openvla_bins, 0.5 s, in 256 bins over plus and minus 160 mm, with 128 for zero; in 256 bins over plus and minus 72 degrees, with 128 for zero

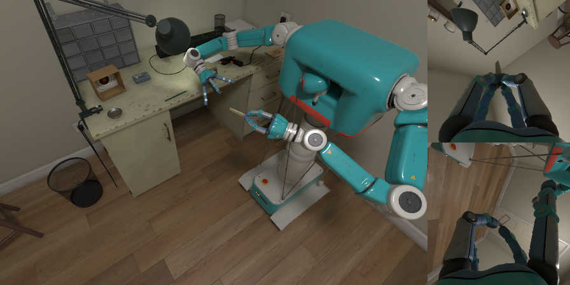R 26 -235 1083, 61 79 0, -1 1 -100, 5, tips 0 -10 112, 85 0 117, 0 9 111, -80 0 120. L 116 -85 751, -91 -37 22, -3 57 82, 4, tips 0 8 122, 5 0 122, 0 -9 123, -5 0 123. Camera 1540, 1 -64 -77

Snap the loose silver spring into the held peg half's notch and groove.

151 193 43 126 165 111 0 128 128 128 128 128 128 128 128 128 128 128 128 121 142 119 119 123 130 0 128 128 128 128 128 128 128 128 128 128 128 128
